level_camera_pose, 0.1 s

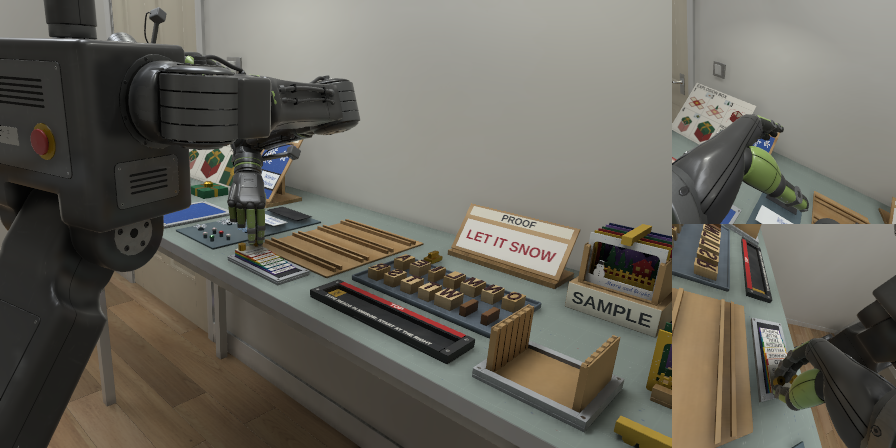R -159 364 1062, 0 100 -1, 15 -1 -99, 9, tips 15 35 125, 24 60 126, 6 59 125, -10 43 56, -22 42 51. L -262 55 1263, 85 51 8, -6 26 -96, 96, tips 15 12 123, 21 -106 124, 4 -106 125, -13 -107 122, -28 -104 102. Base. Camera 1229, 1 30 96, 100 -4 0
R460591516500600499515499401009t500500500i500500500m500500500r500500500l500500500 L435514566585551508494526404096t500500500i500500500m500500500r500500500l500500500 B500500500

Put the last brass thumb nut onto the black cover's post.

R460591515501600500552500415018t499495499i500505500m500506500r500500501l500499502 L434514566
